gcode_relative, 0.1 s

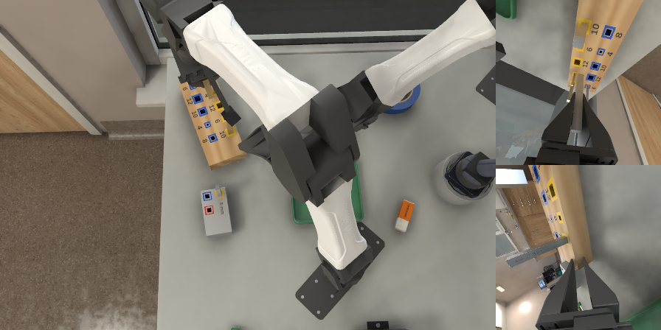R 363 250 35, 35 74 -58, -25 -52 -82, 17. L 487 229 114, 27 -19 -94, 44 90 -5, 11. Camera 161 441 812, 21 -20 -96, -72 -69 -1

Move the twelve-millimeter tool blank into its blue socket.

T1 G91 G1 X0.0 Y0.0 Z0.0 A0.0 B0.0 C0.0 S16.0
T2 G91 G1 X10.8 Y3.5 Z-1.0 A-0.3 B0.5 C0.1 S1.4
